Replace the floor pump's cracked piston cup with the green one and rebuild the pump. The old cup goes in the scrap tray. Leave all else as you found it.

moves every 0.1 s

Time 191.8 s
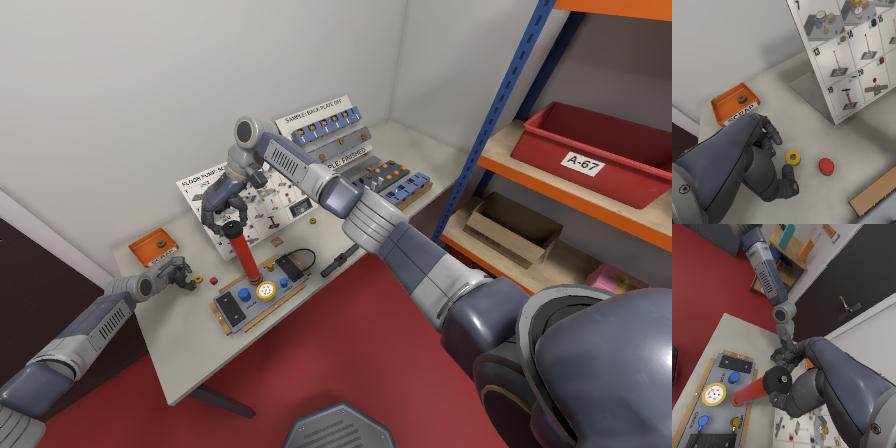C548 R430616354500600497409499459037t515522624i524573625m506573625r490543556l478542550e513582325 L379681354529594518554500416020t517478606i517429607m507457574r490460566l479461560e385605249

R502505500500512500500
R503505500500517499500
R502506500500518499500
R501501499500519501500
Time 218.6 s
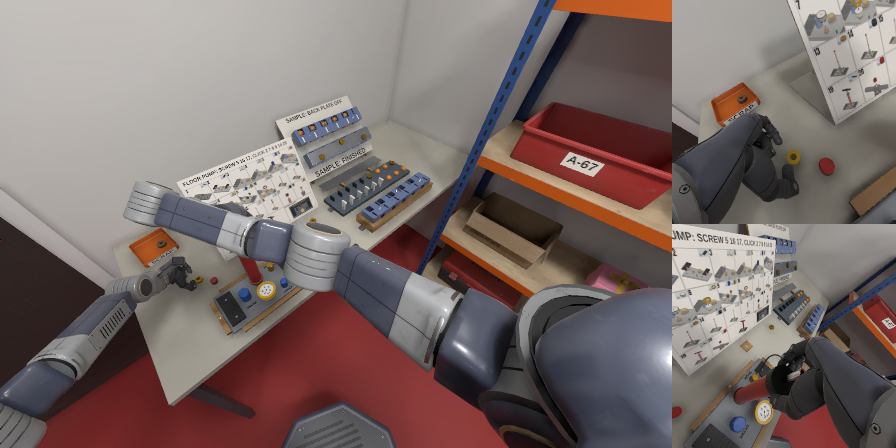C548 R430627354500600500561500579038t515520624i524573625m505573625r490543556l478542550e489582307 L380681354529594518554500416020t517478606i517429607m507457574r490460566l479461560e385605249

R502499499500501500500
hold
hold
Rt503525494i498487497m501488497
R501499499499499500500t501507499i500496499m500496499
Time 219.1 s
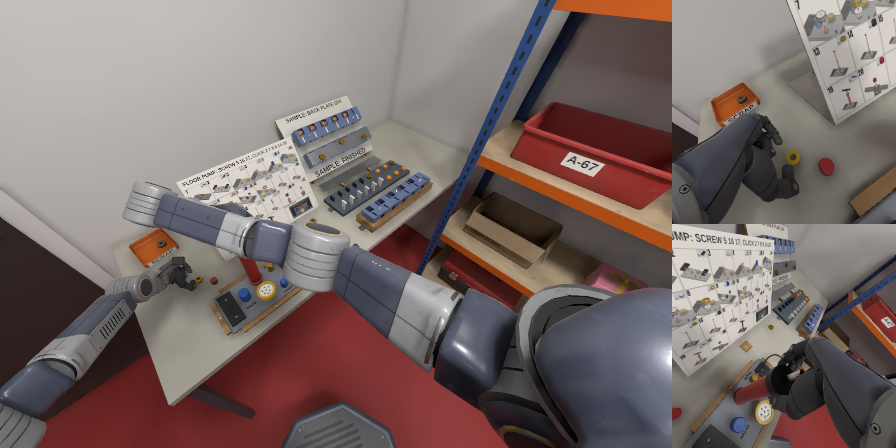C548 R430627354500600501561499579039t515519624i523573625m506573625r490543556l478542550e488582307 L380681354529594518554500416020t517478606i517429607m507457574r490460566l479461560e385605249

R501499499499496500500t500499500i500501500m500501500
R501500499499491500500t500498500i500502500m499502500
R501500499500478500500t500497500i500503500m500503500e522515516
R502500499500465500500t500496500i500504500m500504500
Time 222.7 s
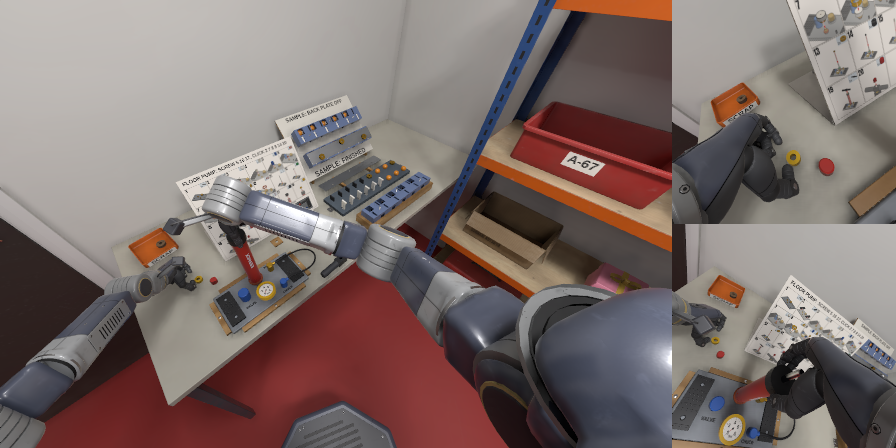C548 R430627354500600500456500590039t515520624i525573625m506573625r490540558l479540553e519598320 L379681354529594518554500416020t517478606i517429607m507457574r490460566l479461560e385605249

R501500500500549500500e461487490
R501500500500549500500
R501500500500548499500r499501499l500501498
R501500499500544499500
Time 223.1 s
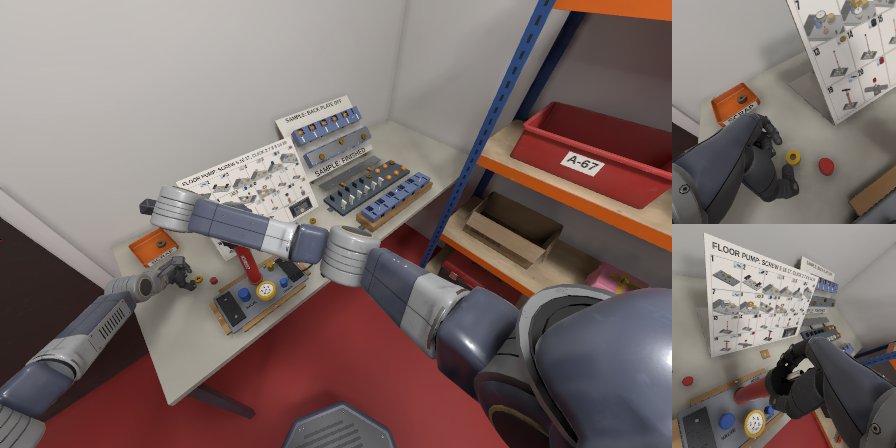C548 R430627354500600500518500598039t514519624i525572625m506573625r490541557l478541552e502592314 L379680354529594518554500416020t517478606i517429607m507457574r490460566l479461560e385605249

R502500499500540500500
R502500499500534500500t506536488i497482495r500501499
R502500499500520499500
hold
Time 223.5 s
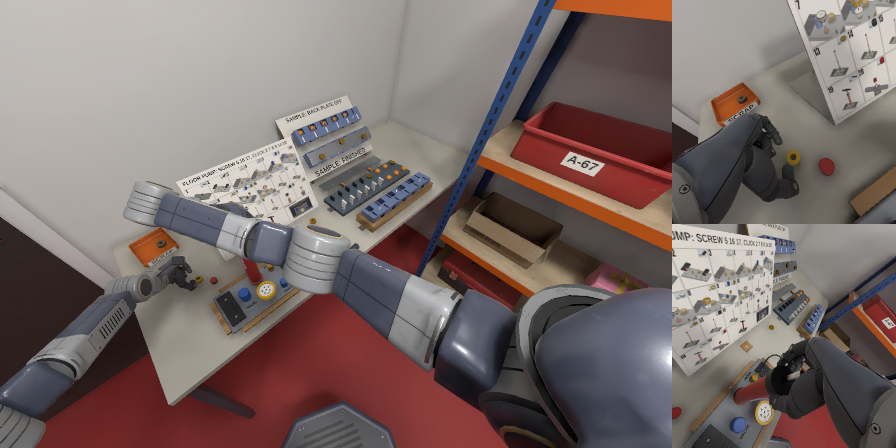C548 R430627354500600501561499580039t514519624i525572625m506573625r490542556l478542551e488583307 L380681354529594518554500416020t517478606i517429607m507457574r490460566l479461560e385605249

hold
Rt505535489i497483495m500483494r500501500
Rt502517497i498492499m500492498
R502500499500499500500t499500500i501500500m500500501r500499500
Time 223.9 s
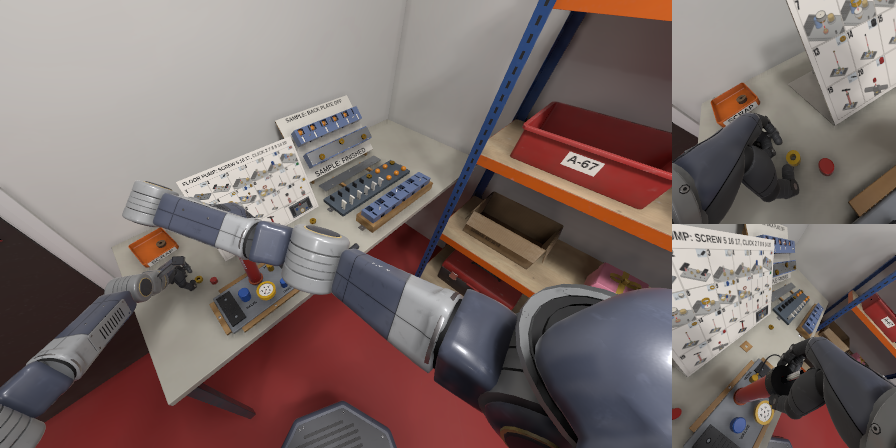C548 R430627354500600501561499579040t515518625i524573626m506573626r490543556l478542551e488583306 L380680354529594518554500416020t517478606i517429607m507457574r490460566l479461560e385605249

R502500499499496500500t500498500i501501500m500502500r500499500
R502500499499491500500t500498500i501502500m500503500
R501500499500478500500t500497500i500504500m500504500e522515515
R502500499500465500500t500495500i499505500m500505500r500499502l500499502
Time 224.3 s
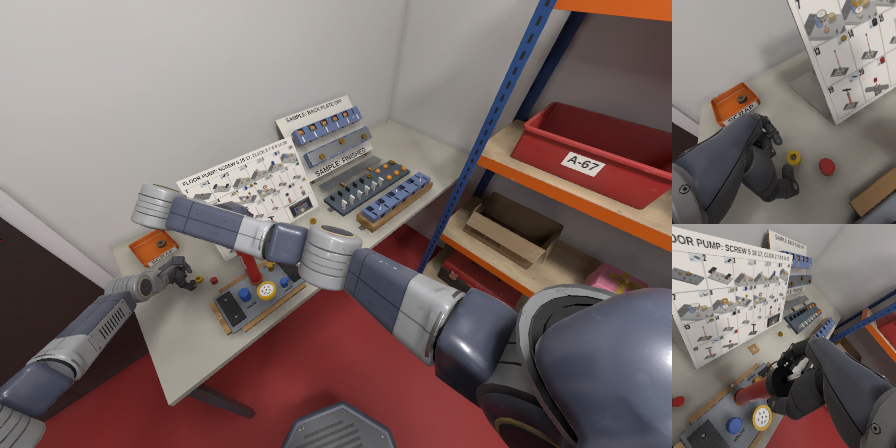C548 R430627354500600501540499592047t515515625i525576626m506577626r490542556l478542551e494587310 L380681354529594518554500416020t517478606i517429607m507457574r490460566l479461560e385605249

R503500498499457500500t500497500r500499504l501498505
R502499498499453500500t501500500m500501500l500499504
R501499498500452500500i499500500r500499506l500499503e541515516
R500499499500452500500t500502500l501498503
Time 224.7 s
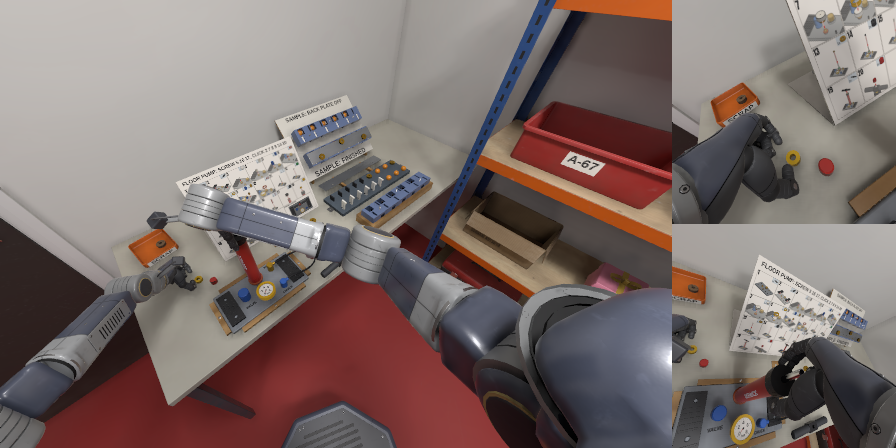C548 R430627354500600500470500596050t515514625i524579626m506579626r490540562l478540555e512596318 L380680354529594518554500416020t517478606i517429607m507457574r490460566l479461560e385604249

R500499499500451500500r500500504l501498503
R501499499500451501500r500500502
R502499499499452501500r500500502e523499507
R501498499499454500500l500501501
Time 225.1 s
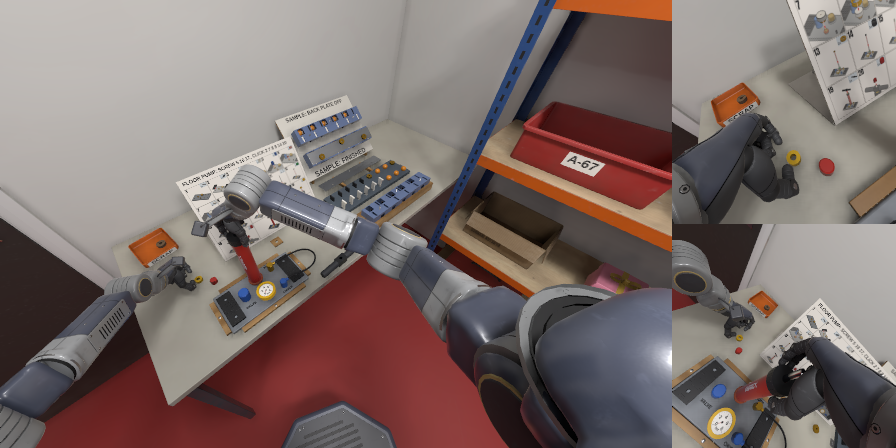C548 R430627353501600500414501551049t515515625i523579626m506579626r490540565l479538558e525599321 L379681354529594518554500416020t517478606i517429607m507457574r490460566l479461560e385605249

R501498500500454500500
R501499500499454501500l500501501
R501498500499454501500l500500501
R500498499499455501500l500500501
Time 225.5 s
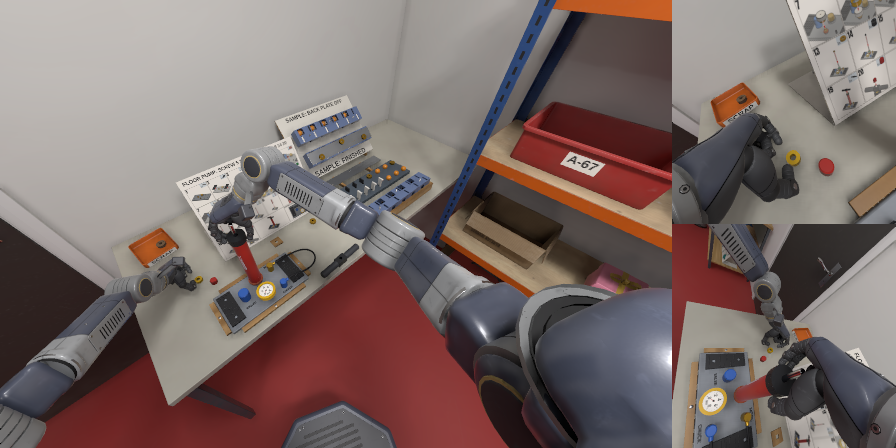C548 R430627354501600500401501484049t515515625i523579626m506579626r490540566l479539559e522594323 L379681354529594518554500416020t517478606i517429607m507457574r490460566l479461560e385605249

R501498498500462501500
R501499498500479501500
hold
hold
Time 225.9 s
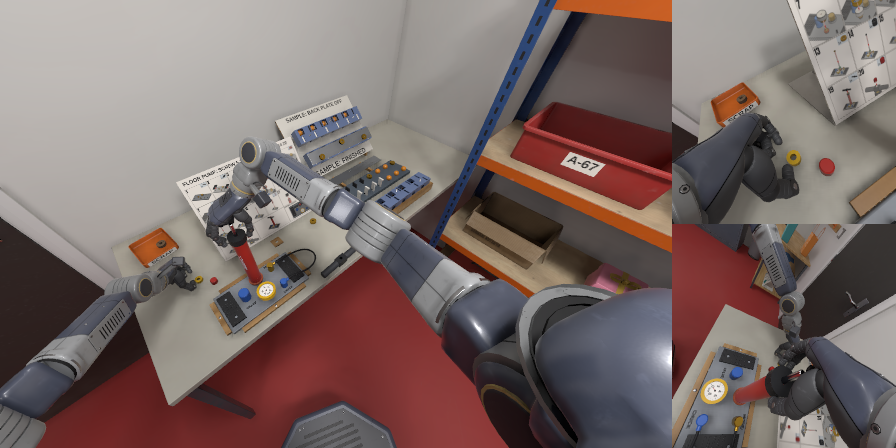C548 R430627353500600500409500458049t515515625i523579626m506579626r490540566l479539560e515587323 L380681354529594518554500416020t517478606i517429607m507457574r490460566l479461560e385605249

hold
R502499499
Rt500505500i500495500m500494500
hold
R501499499500501499500t500505500i500495500m500494500
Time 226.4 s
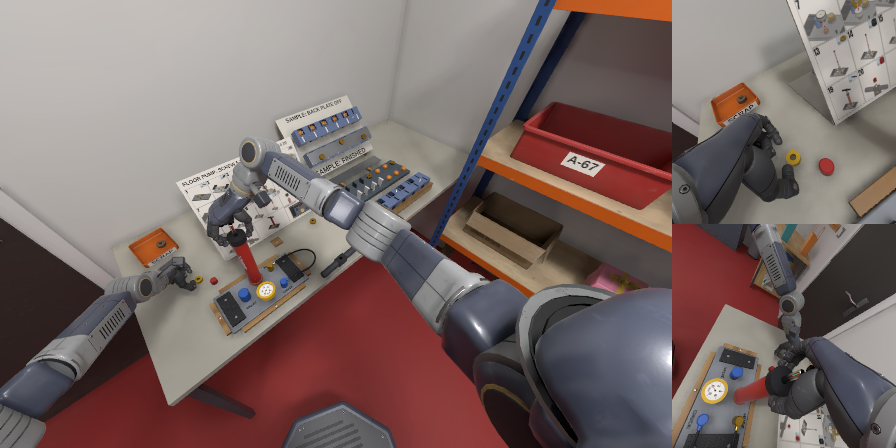C548 R430627353500600500409500459044t515517625i523575626m506575626r490540566l479539560e515587323 L380681354529594518554500416020t517478606i517429607m507457574r490460566l479461560e385605249

Rt500499500i500494500m500499500
R502499499501503500500t500504499i500498499m500497498
R502499499501506500500t501519496i499492498m500491497r500501498l500500498
R502500500500515500500t503532492i499487497m500485495r500500497l501500497
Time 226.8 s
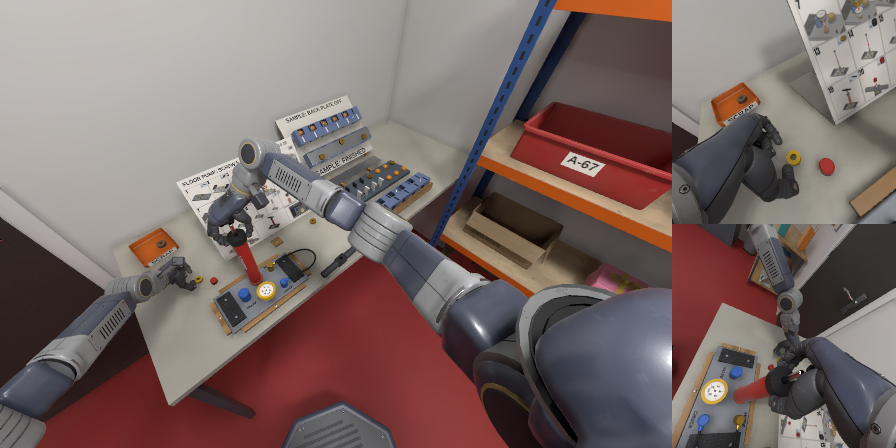C548 R430627353501600501407501463041t514517624i524573625m506574625r490540566l479539559e516588323 L380681354529594518554500416020t517478606i517429607m507457574r490460566l479461560e385605249

R502499500500531500500t504537489i498483496m500482494e523517501
R502499500500543500500t504535489r500500497l501501497
R502499499500546501500t504535488i498482495m499481493r500500497
R501499499500546501500m499480493l500500498
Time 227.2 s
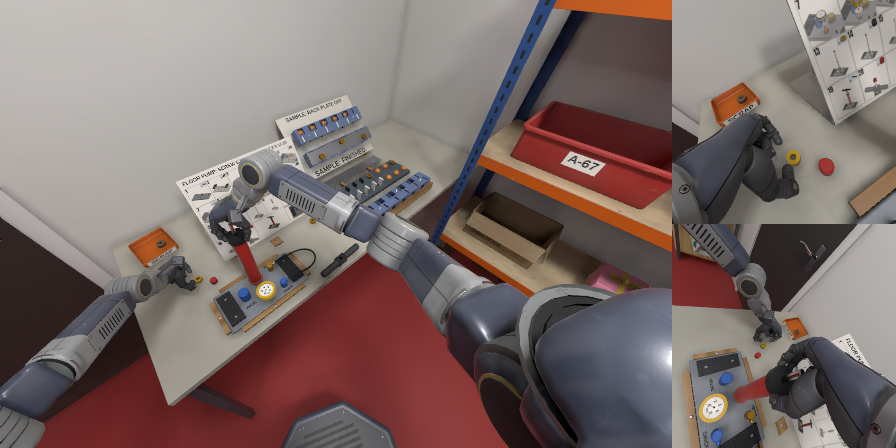C548 R430627354501600500402501519039t515520624i524573625m507574625r490540562l479540555e525596323 L380680354529594518554500416020t517478606i517429607m507457574r490460566l479461560e385604248

R501500499500547500500r500500497l500500498
R501500499500548500500
R501499499500549500500r500501497l500501498e479497495
R501499499500549500500
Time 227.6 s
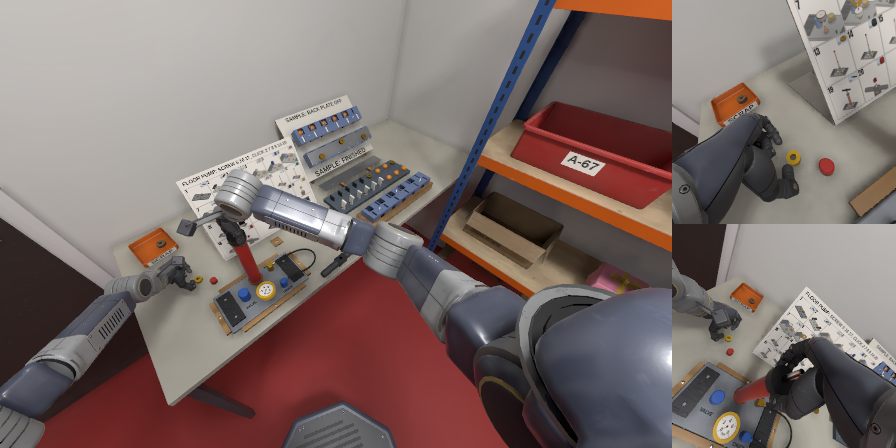C548 R430627354500600500439500579039t515520624i525573625m506574625r491540559l479540553e521598321 L379680354529594518554500416020t517478606i517429607m507457574r490460566l479461560e385604248

R501500499501549500500
R501499499501549500500r499501498l500501499e458486488
R502499499500549499500
R502499500500547499500
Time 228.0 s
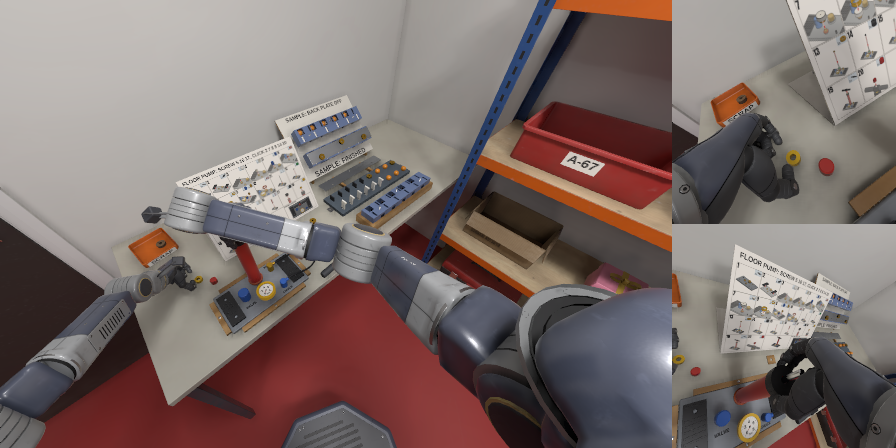C548 R430627354500600500508500600039t514519624i525572625m506573625r490542557l478541552e505593316 L380681354529594518554500416020t517478606i517429607m507457574r490460566l479461560e385605249

R502499499500542500500
R502499499500537500500t505536489m499481494r500502499l500501499
R502499499500528500500
R502499499500514500500
